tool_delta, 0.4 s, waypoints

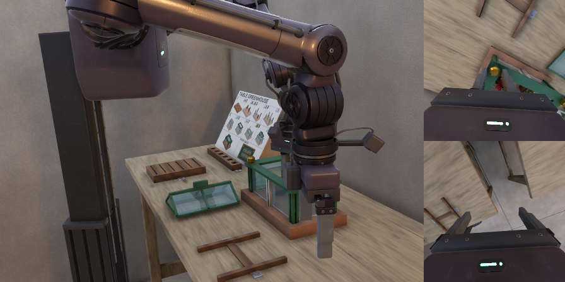R 145 319 577, 0 100 0, 0 0 -100, 110. L 192 386 985, 0 100 0, -69 0 73, 34. Base. Camera 1391, -2 27 96, 100 7 0

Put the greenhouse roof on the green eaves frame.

R500500500 L501534464500500448500 B500500500
